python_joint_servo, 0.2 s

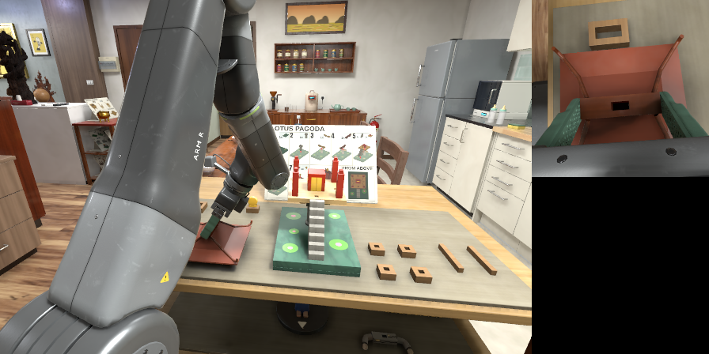R joints 19 38 103 -142 -56 -134, 501 26 946, 1 54 -84, 100 -2 0, 84. Torso joints 472. Base. Camera -97 -183 1299, 93 11 -34, 11 -99 0
arm.servo_j([0.325, 0.663, 1.801, -2.479, -0.979, -2.333])
arm.gripper.move(0.084)
torso.move(0.472)
base.move(0.000, 0.000, 0.000)

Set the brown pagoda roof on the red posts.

arm.servo_j([0.333, 0.584, 1.804, -2.477, -1.009, -2.228])
arm.gripper.move(0.074)
